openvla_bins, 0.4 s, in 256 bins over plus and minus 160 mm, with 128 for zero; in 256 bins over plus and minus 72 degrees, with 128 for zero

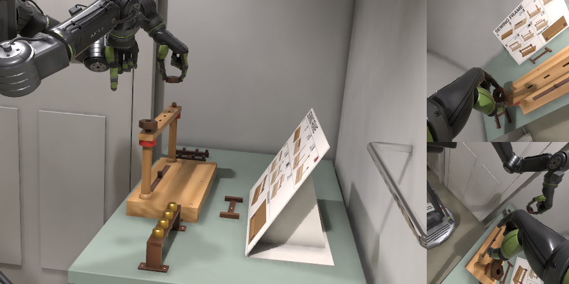R -246 -148 1386, -7 96 25, -13 -26 96, 37, tips 15 11 124, 15 82 125, 6 44 74, -10 40 66, -22 39 60. L -120 -195 1659, -6 96 26, -99 -10 13, 21, tips 15 -22 124, 15 -71 125, 6 -45 63, -10 -43 56, -22 -42 51. Base. Camera 547, 7 -96 -25

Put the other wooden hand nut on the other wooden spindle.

129 128 128 128 128 128 98 128 128 128 128 128 128 128 128 128 128 128 128 128 128 128 129 140 133 128 128 128 17 128 128 128 128 128 128 128 128 128 128 128 128 128 128 128 128 128 128
